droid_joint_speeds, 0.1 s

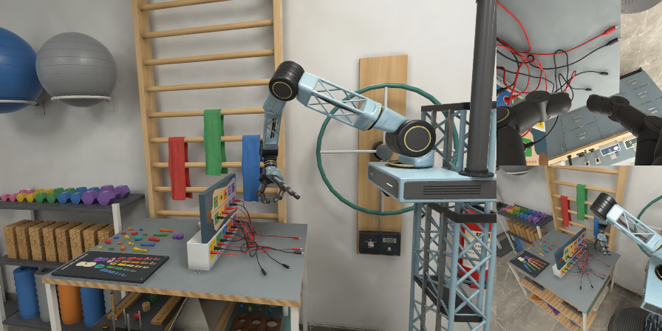R joints -1 60 -50 106 -114 -80 -54, 583 -224 1003, -3 53 -85, -86 42 28, 17, tips 0 -22 158, 30 123 159, 0 19 160, -30 125 157. Torso joints 664. Camera 542 1211 1394, 10 -98 -15, -99 -10 -4

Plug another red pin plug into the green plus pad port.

[-0.16, 0.07, 0.12, 0.02, -0.40, 0.24, -0.88, 0.89, 0.000, 0.000, 0.000, 0.000, 0.000, 0.000, 0.000, 0.000, 0.000, 0.000, 0.000, 0.000, 0.000]
